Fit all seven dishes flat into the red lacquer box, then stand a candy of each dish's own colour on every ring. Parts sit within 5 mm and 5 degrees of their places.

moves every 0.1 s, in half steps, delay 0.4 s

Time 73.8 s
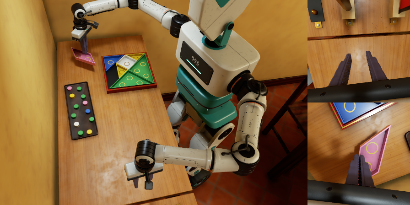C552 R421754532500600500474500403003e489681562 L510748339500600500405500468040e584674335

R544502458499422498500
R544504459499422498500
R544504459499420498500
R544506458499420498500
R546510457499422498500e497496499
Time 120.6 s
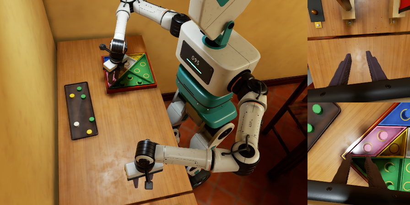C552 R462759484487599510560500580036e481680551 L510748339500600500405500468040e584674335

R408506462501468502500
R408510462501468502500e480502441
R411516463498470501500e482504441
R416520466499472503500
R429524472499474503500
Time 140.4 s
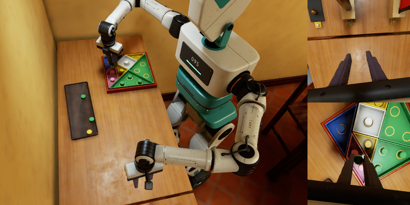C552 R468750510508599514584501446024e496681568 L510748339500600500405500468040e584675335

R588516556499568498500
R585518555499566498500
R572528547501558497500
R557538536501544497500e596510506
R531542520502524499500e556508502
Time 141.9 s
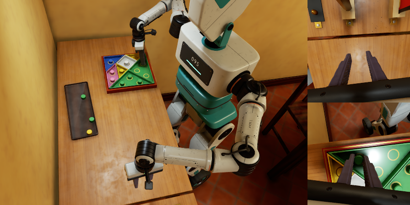C552 R505767534517598500498500400024e547691586 L510748339500600500405500468040e584675335

R500486500
R496472495500500500506
R476468477500504500500
R454468458500508500500e421506494
R437474441500512500500
R427480432500516500500
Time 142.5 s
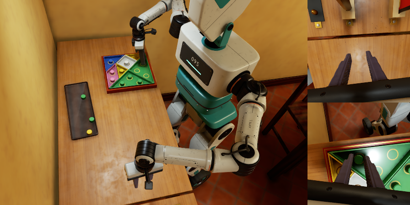C552 R505764534517599500498500400030e547691586 L510748339500600500405500468040e584675335

R423484427500516500500
R420486426500516500500
R420490426500516500500
R420492426498514501500
R420492426499514503500
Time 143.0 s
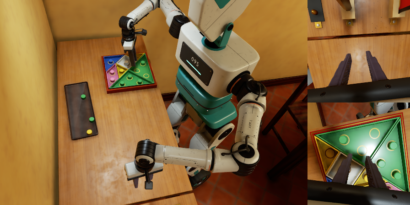C552 R490758520517598498488500401036e525689583 L510748339500600500405500468040e584675335

R420496426499516503500e425474432
R420500426499516503500e429474427
R421504428499516503500e436478424
R421510428498516501500e444482421
R419512428499516503500
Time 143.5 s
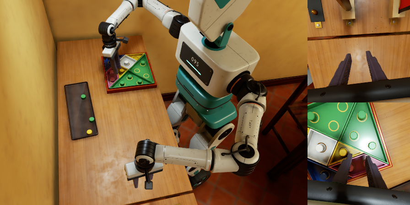C552 R467755499517598496473501404036e496681568 L510748339500600500405500468040e584675335

R419514428499514503500
R422518429499514503500
R425522432499514503500
R432524440501514502500
R453524460501510502500
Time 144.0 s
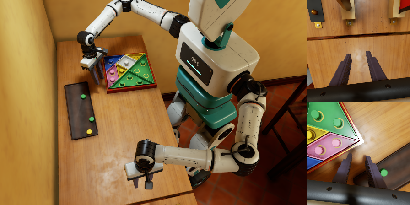C552 R445757478516598493459501409036e478676546 L510748339500600500405500468040e584675335

R473524480
R487514494499502503500
hold
hold
R499500503
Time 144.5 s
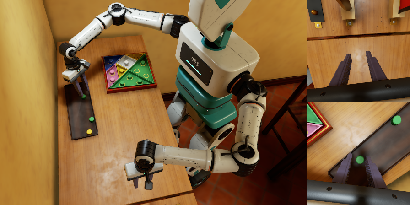C552 R428764463516598492449501414036e469680520 L510748339500600500405500468040e584675335

hold
hold
R500512500
R498524501
R498528501
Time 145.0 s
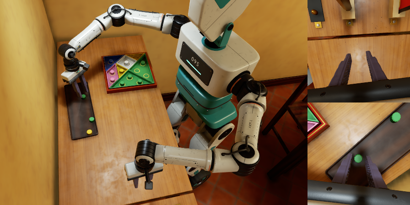C552 R428764463515599491448500414036e469680520 L510748339500600500405500468040e584675335

R500526500
R500516500
hold
hold
R500500500500500500464
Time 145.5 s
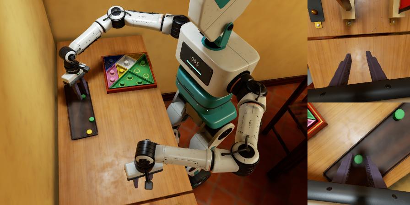C552 R427770463515599491448500414036e469683519 L510748339500600500405500468040e584675335

hold
hold
hold
hold
hold
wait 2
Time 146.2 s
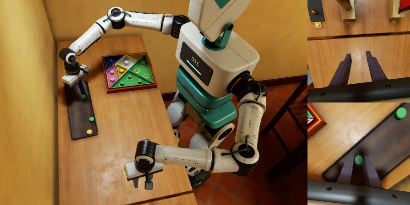C552 R427770463515599491448500414024e469683519 L510748339500600500405500468040e584675335

R500486500
R503470501
R509448507
R519432516
R541438534
R562454551e526470584
R575472561e533480590
R581482565
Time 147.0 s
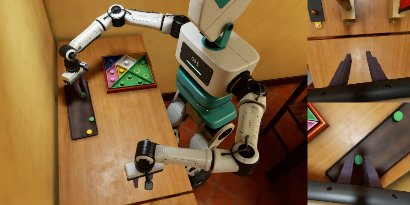C552 R429762464514599491448500414024e470678524 L510748339500600500405500468040e584675335

R582488567
R582490567
R582494567
R582496567
R583500567
